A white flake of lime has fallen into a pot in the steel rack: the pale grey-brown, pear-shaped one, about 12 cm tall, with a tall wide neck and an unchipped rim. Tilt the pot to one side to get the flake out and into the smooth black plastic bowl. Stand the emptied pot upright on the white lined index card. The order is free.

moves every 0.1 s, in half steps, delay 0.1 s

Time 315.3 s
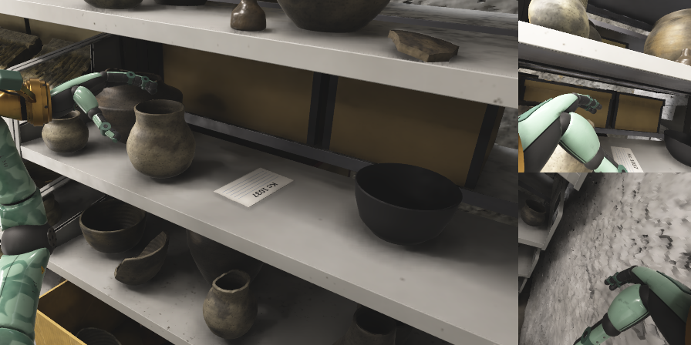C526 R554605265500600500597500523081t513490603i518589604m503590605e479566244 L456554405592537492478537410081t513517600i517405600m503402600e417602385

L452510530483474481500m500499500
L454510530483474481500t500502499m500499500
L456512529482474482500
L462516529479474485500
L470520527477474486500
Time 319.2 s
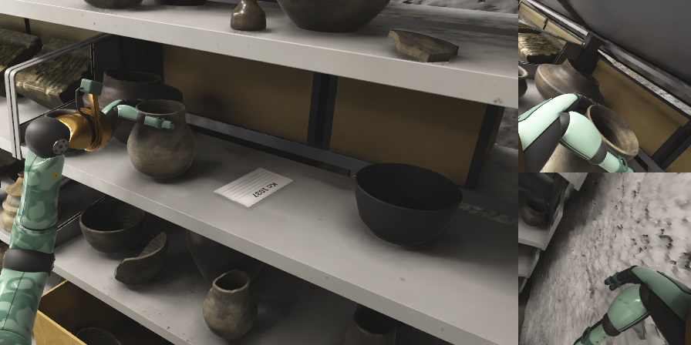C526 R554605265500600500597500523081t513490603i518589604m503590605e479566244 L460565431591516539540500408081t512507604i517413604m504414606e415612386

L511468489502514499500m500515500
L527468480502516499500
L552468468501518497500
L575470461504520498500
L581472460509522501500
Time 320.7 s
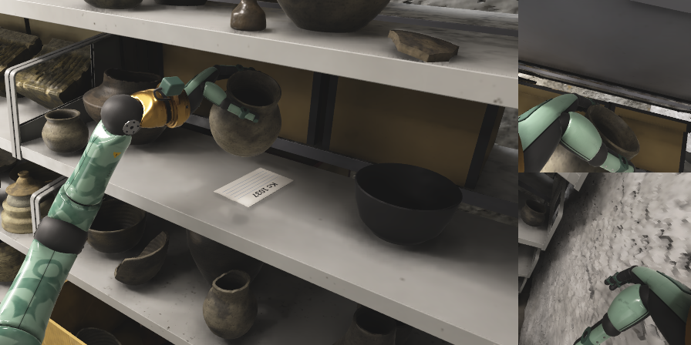C526 R554605265500600500597500523081t513490603i518589604m503590605e478565244 L500550418595528513498548412079t514506604i517413604m504415606e430598385

L537496489536502513500
L535498486535502512500t499467501
L534498484535502512500
L537498480536502513500
L537498479536502513500
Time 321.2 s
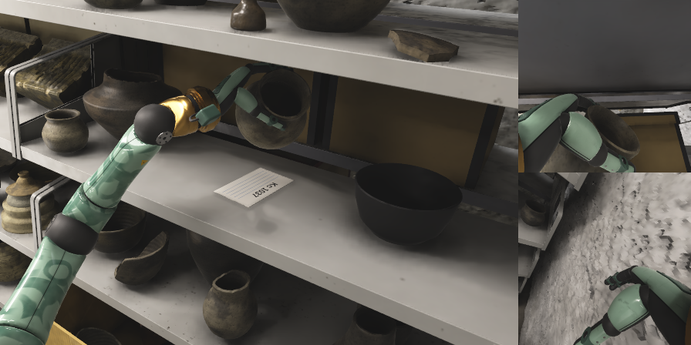C526 R554605265500600500597500523081t513490603i518589604m503590605e478565243 L511550416592534522489573432079t514506604i516414604m503415606e434597385

L538498476536502513500
L536498477533502512500
L521498483521500509500t498467501i502520503
hold
L493496494503500501500
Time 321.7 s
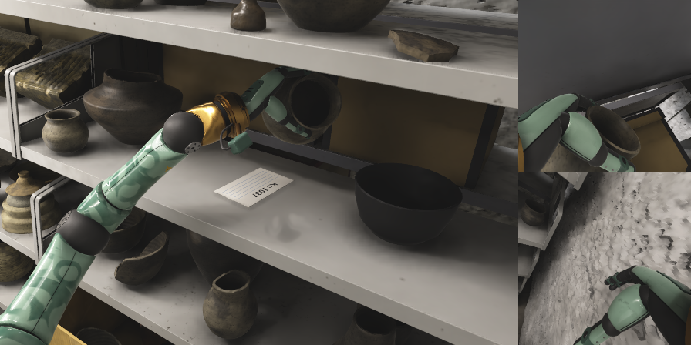C526 R554605265500600500597500523081t513490603i518589604m503590605e478565243 L522551412588537530479587455079t514506604i516414604m504415606e439595383

Lt497467501
hold
hold
hold
L499500492
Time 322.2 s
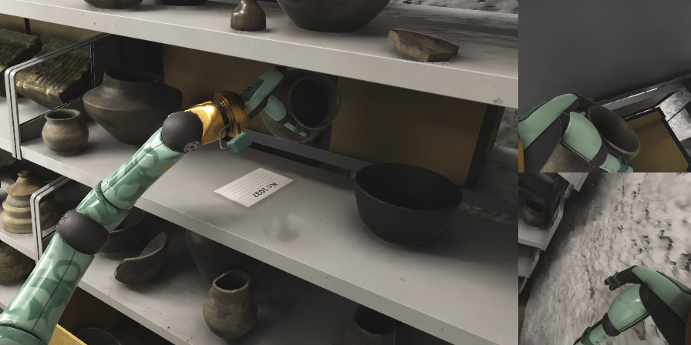C526 R554605265500600500597500523081t513490603i518589604m503590605e478565244 L521550412588537531479587455079t513506604i517414604m504415606e438594383

hold
hold
L495496493
hold
hold
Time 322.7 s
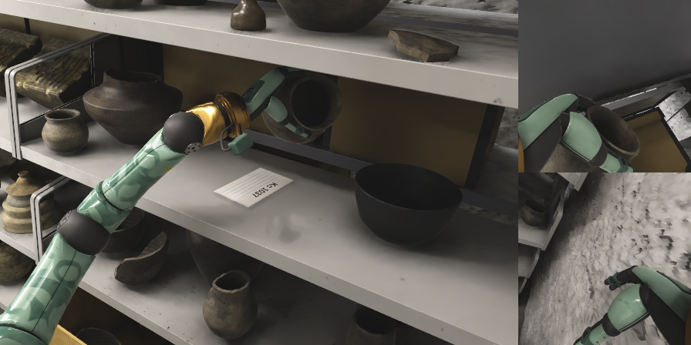C526 R554605265500600500597500523081t513490603i518589604m503590605e478565243 L521551412588537531479587455079t513506604i517414604m504415606e438595383

L518500482518500506500
L539502469531500511500
L546502464534498514500e538494487
L544502465535498516500
L540502466535498516500t497467501m499514500
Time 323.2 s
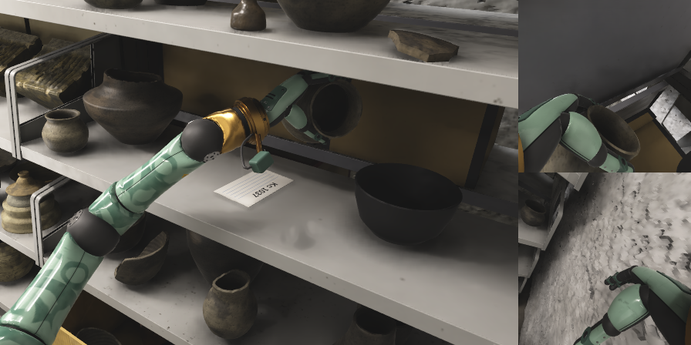C526 R554605265500600500597500523081t513490603i518589604m503590605e478565243 L530551407584537539472592473079t513506604i517414604m504415606e443593382

L536502468535498516500
L535504469533498517500
L534504467533498517500
L534506467533498517500
L532508467533498517500
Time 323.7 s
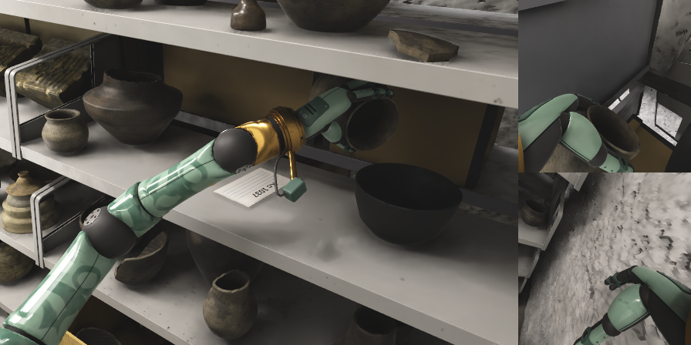C526 R554605265500600500597500523081t513490603i518589604m503590605e478565244 L541553400578536552458591500079t513506604i517414604m504415606e450590377

L528508467533496517500
L523508467531496518500
L519510468532496519500
L516510472532496519500e518484475
L513510473531496518500e514480475
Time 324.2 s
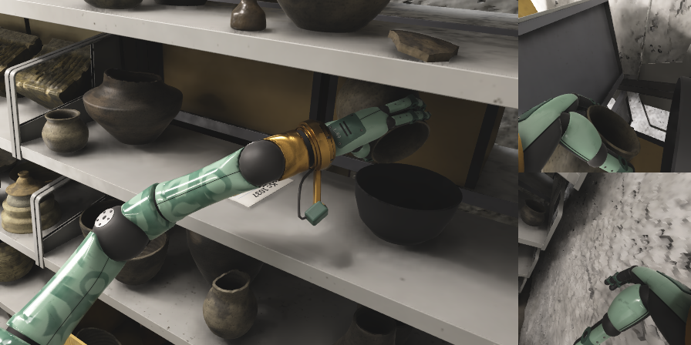C526 R554605265500600500597500523081t513490603i518589604m503590605e478565244 L549555393570532564443579523079t513506604i517414604m504415606e456586372

L509510475531496518500e514482475
L507510475532496519500e514484475
L507512475532496519500e514484475
L505512476532494519500e513482473
L505512476530494520500e514484471
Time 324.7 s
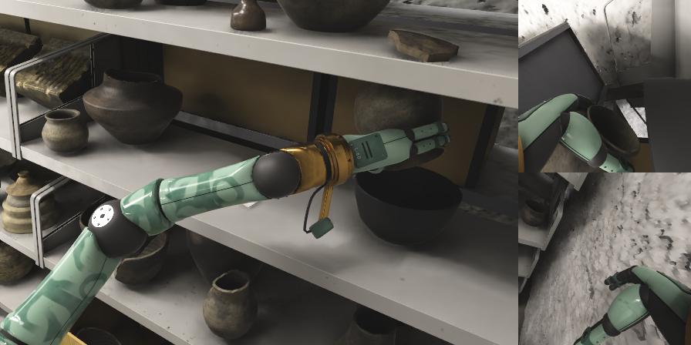C526 R554605265500600500597500523081t513490603i518589604m503590605e478565244 L553558388562523575430558541079t513506604i518414605m504415606e457581367

L504510477529496518500e514484471
L504510477531496518500e513480464
L502512478532494519500e512478456
L501510480528494516500t497468501i502520503m498515500e514480455
L497504486517496510500e513490469
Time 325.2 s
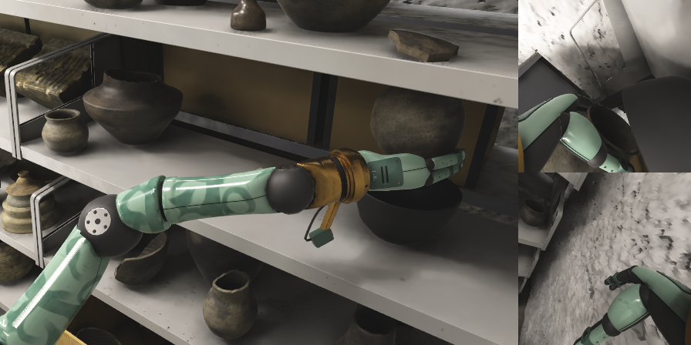C526 R554605265500600500597500523081t513490603i518589604m503590605e477565244 L556561384555511583419532550079t513506604i518414605m504415606e458574359

hold
hold
hold
hold
hold
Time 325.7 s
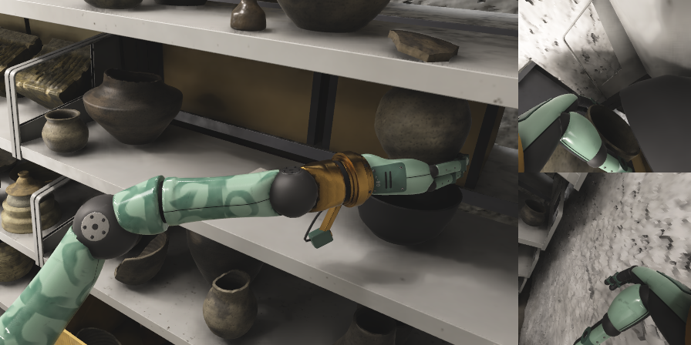C526 R554605265500600500597500523081t513490603i518589604m503590605e477565244 L556561383554509584418527550079t512506604i519414605m504415606e458572355

L491502495t499468501i500519503
L490504496
hold
hold
hold
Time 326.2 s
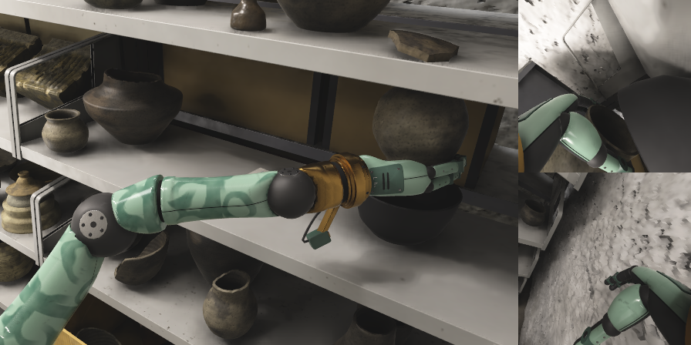C526 R554605265500600500597500523081t513490603i518589604m503590605e477565244 L555561384554509584418527550079t512506604i519414605m504415606e457572356

L489496500488504492500e504504500
L485492506474506485500e499502503
L481490508468506481500t500469502m498516501e497504508
R494500496 L483490507468508481500
L484490509469508482500
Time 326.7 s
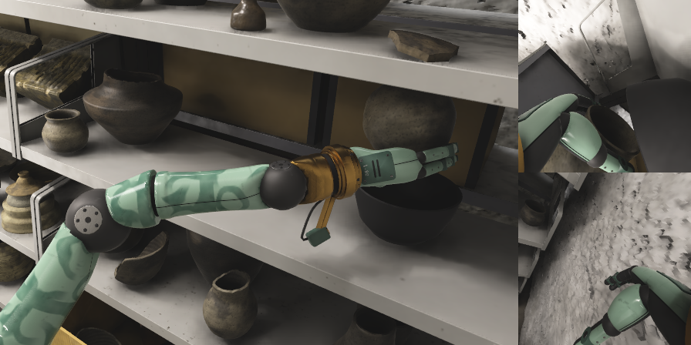C526 R554605265500600500597500523081t513490603i518589604m503590605e477565244 L554560386559518579424545546080t513507604i519414605m504415606e455572357

L485488511469508482500
L483488511469508482500
L482488509469506482500
L480486510469506482500
L479486511469508482500
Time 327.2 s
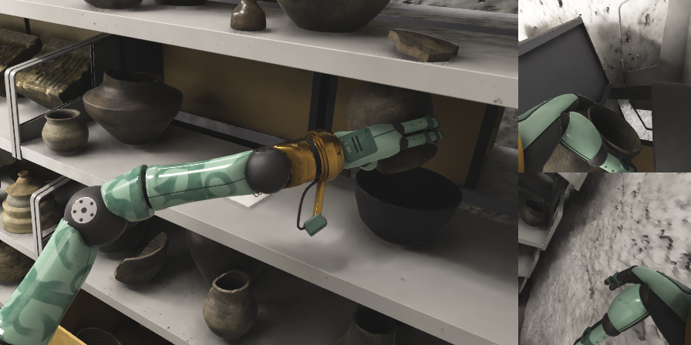C526 R554605265500600500597500523081t513490603i518589604m503590605e478565244 L551557390568530567436570534079t514508604i518415605m504416607e452574363

L476486514471508482500
L474488515472506484500
L472488516470506484500
L472488516469506482500t496467502m498513500
L470488517469506482500e495524524
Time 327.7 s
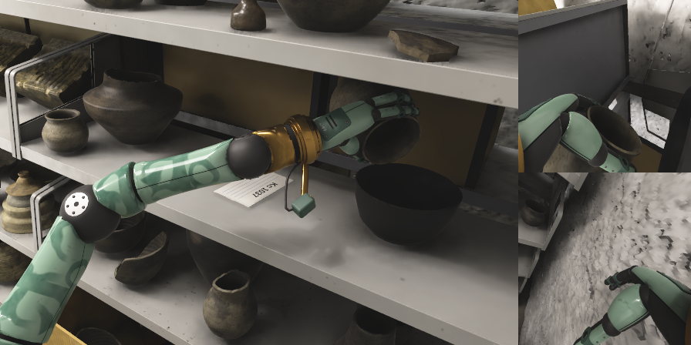C526 R554605265500600500597500523081t513490603i518589604m503590605e478565244 L545554395578536552451586514079t514508604i518415605m504416607e448577369

L468488517470506484500
L468490517468506485500
L467492516468504485500
L466494516469504487500
L466494516469504487500
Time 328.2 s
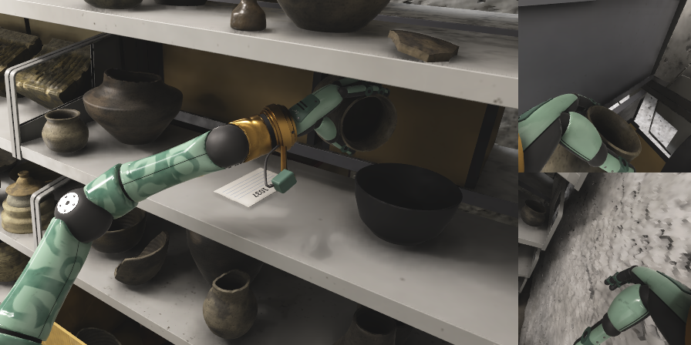C526 R554605265500600500597500523081t513490603i518589604m503590605e478565244 L538552400585538536465593487079t513508604i518415605m504416607e443582375

L465496514467504488500
L466498516467502488500
L466498516468502490500
L465500514466502490500
L465502514466502490500
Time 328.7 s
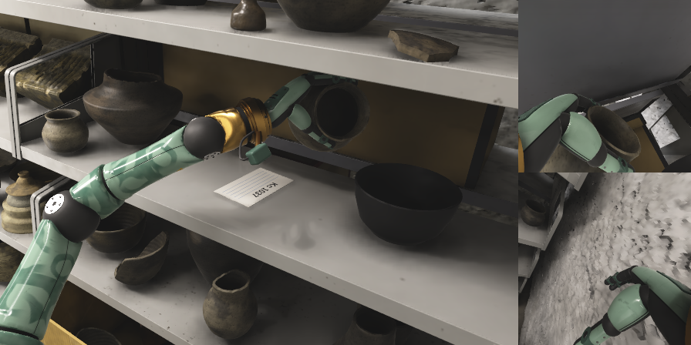C526 R554605265500600500597500523081t513490603i518589604m503590605e478565244 L530551406591537521474587458079t512508604i518415605m504416607e437585378

L465502514466502490500
L467502514467502492500
L466502512467502492500
L464504513466502490500
L464504513466502490500
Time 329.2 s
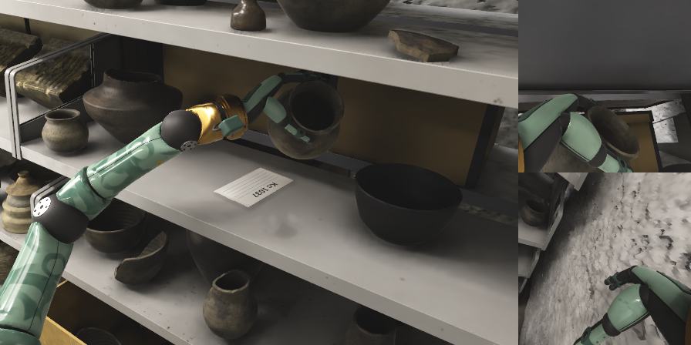C526 R554605265500600500597500523081t513490603i518589604m503590605e478565243 L521552411594533507480570431079t511508604i518415605m503416607e432588381

L466506512467502492500e497516510
L466506512467502492500e500522511
L464508513467502492500t502467502m499514500
L464508513465502493500
L465508510464502491500
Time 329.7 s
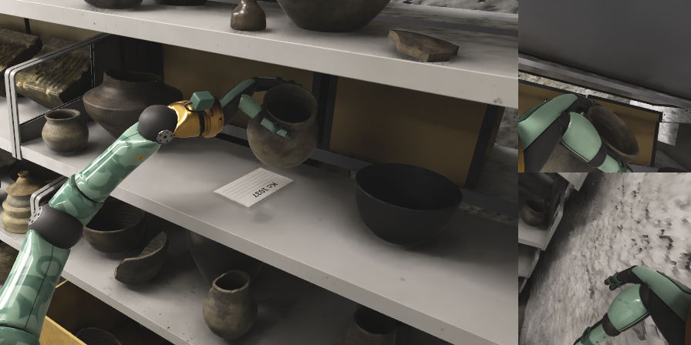C526 R554605265500600500597500523081t513490603i518589604m503590605e478565243 L513555416597526495484544412079t510507604i518415605m503416607e429593384

L464510508466502490500
L465512510467502492500t503468502i500518503e499520507
L467514509465502493500
L468520507465502493500
L469520504467504494500t504468502
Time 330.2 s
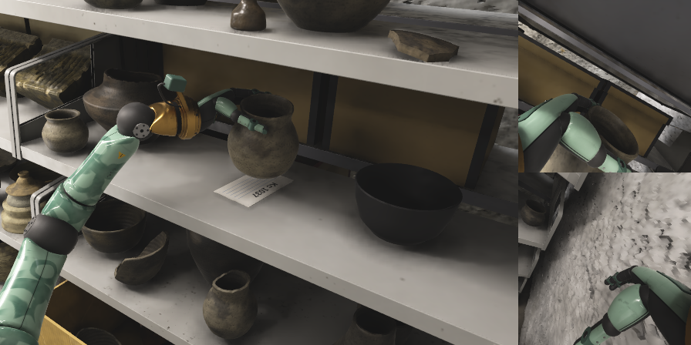C526 R554605265500600500597500523081t513490603i518589604m503590605e478565243 L504558419598515486484513402079t510507604i517414605m503416607e426598385

L478520500480504498500
L490518497
L498516494500502500500
L500516494500502500500
Lt505468502
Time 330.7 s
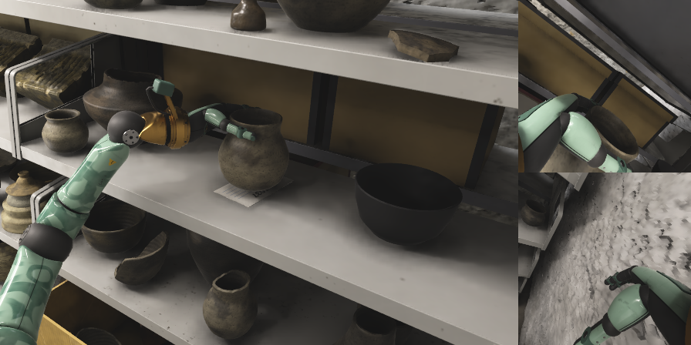C526 R554605265500600500597500523081t513490603i518589604m503590605e478565243 L501564420598510482482501402080t511507604i517414605m503416607e423603386

L496502495
hold
hold
L498502496t502476503i500514503m499511500
L498502496497500499500t500492502i500505501m500504500
Lt500501500i500499500m500499500
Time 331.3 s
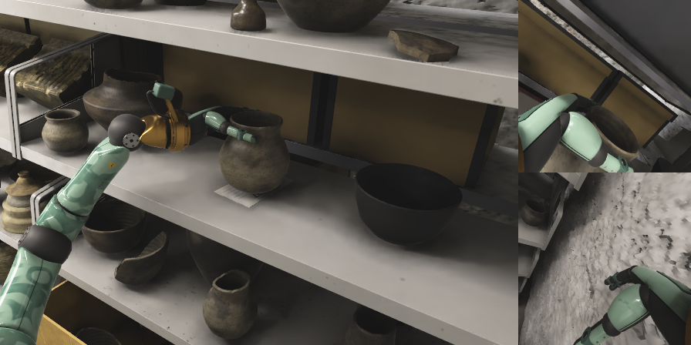C526 R554605265500600500597500523081t513490603i518589604m503590605e478565244 L501564420598510482482501402081t513508604i518413605m503416607e422604387

L498500496t500501500i500499500m500498500
Lt500501500i500498500m499497499
Lt500501499i500498499m499496498
Lt500509495i499492495m500487493
Lt498509495i499490494
Lt499505496i499490493m501493497
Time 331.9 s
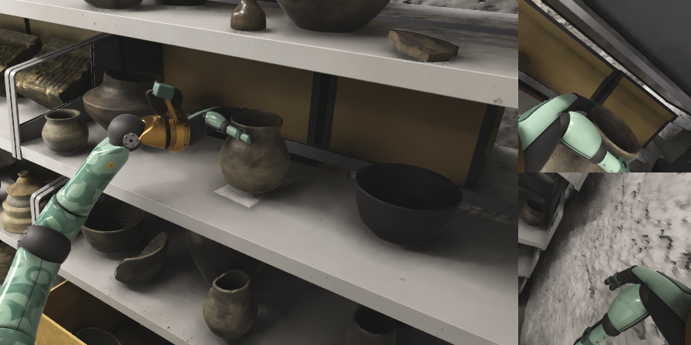C526 R554605265500600500597500523081t513490603i518589604m503590605e478566244 L501564420598510482482500402081t513517600i518407603m503409604e422604387

Lt500502497i500493494m500499500
Lt501499500i500498498
Lt503498501i501503500m500501500
L490498497i500503502
L472498501
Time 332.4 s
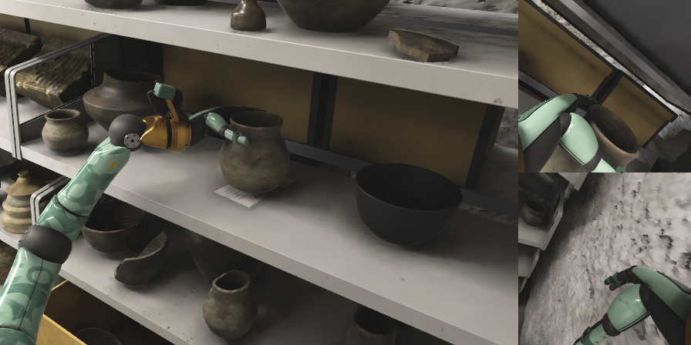C526 R554605265500600500597500523081t513490603i518589604m503590605e478565244 L501564420598510482482500402081t513520598i517400598m503402601e422604387

L451496503500498500500t499499501i500501501
L435492505501496502500
L422490506502496499500
L416492506501496497500
L412496506501496497500
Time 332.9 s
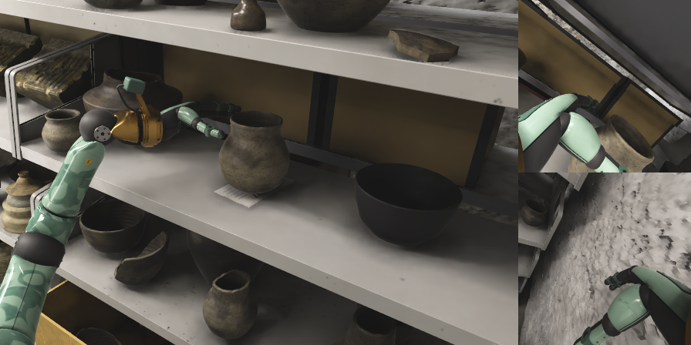C526 R554605265500600500597500523081t513490603i518589604m503590605e478565244 L487563422598510484484501401081t513519599i518403600m503403601e419608387

L411496504500494496500
L417496504500494496500
L448498500
hold
hold
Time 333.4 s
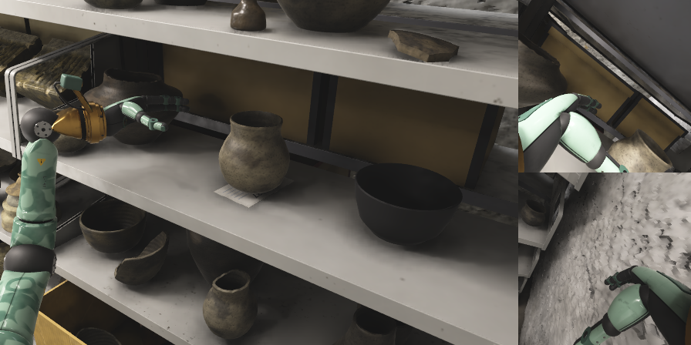C526 R554605265500600500597500523081t513490603i518589604m503590605e479566244 L467562424599507488488501401081t513519599i518403600m503403601e416612387

hold
hold
hold
L497498497
L498496496
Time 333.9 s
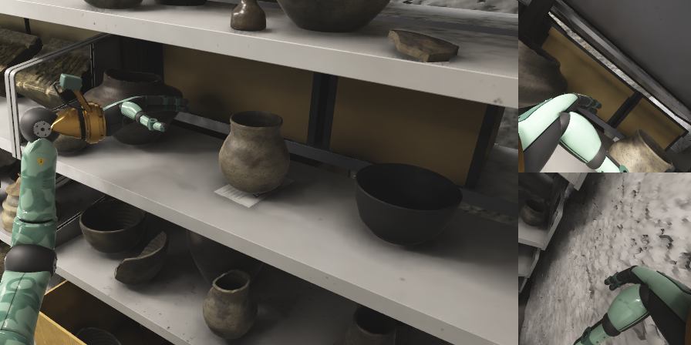C526 R554605265500600500597500523081t513490603i518589604m503590605e479566244 L467562424599507488488501401081t513519599i518403600m503403601e416612387

L500496496
hold
hold
L498498496
hold
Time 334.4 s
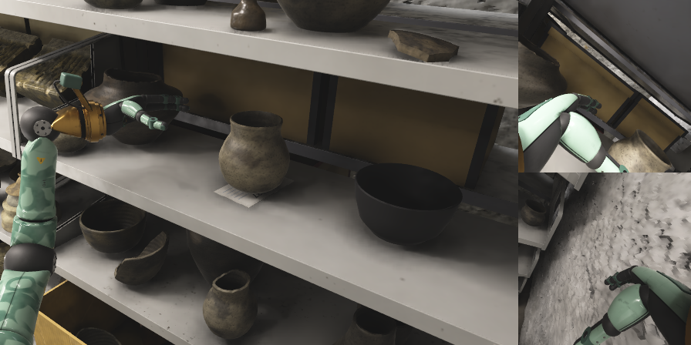C526 R554605265500600500597500523081t513490603i518589604m503590605e479566244 L467562424599507488488501401081t513519599i518403600m503403601e416612387

hold
hold
hold
hold
hold
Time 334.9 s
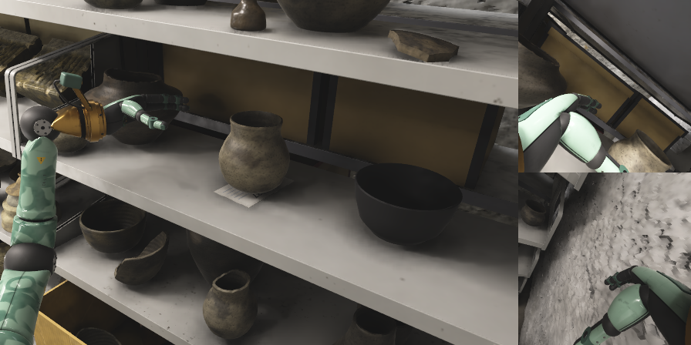C526 R554605265500600500597500523081t513490603i518589604m503590605e478566244 L467562424599507488488501401081t513519599i518403600m503403601e416612387

done
